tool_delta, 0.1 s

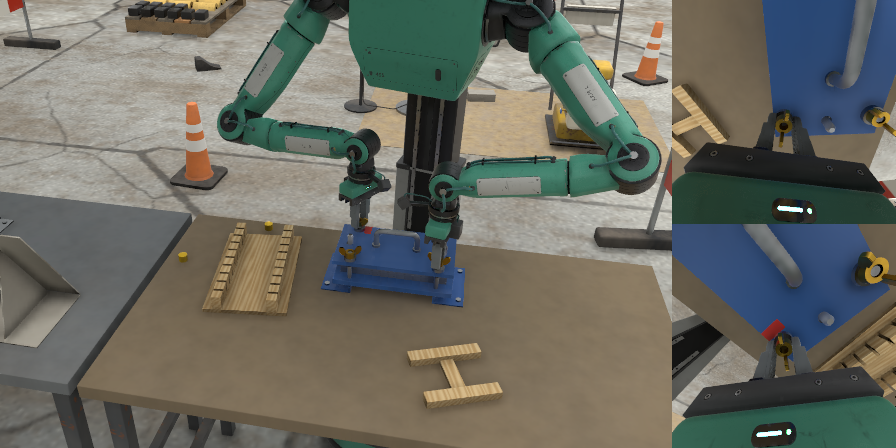R 72 908 1468, 0 100 0, -70 0 -72, 23. L 250 908 1296, 0 100 0, 41 0 91, 23. Base. Camera 1879, 1 53 85, 100 -1 0

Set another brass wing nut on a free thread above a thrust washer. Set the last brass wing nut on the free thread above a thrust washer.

R500500501500500541477 L500501497500500500477 B500500500
